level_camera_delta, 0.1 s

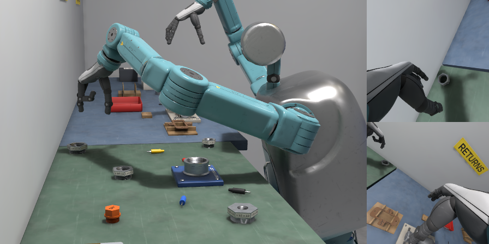R 9 89 1853, 0 100 0, -100 0 5, 96, tips 15 -12 123, 21 106 124, 4 106 125. L -247 256 1425, 1 100 0, 92 -1 -38, 47, tips 16 -5 124, 15 -89 125, 6 -44 74. Base. Camera 397, 0 20 98, 100 0 0

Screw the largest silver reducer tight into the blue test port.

R500500500t500500500 L470535527500507500499t500500500i500500500m500500500 B500500500
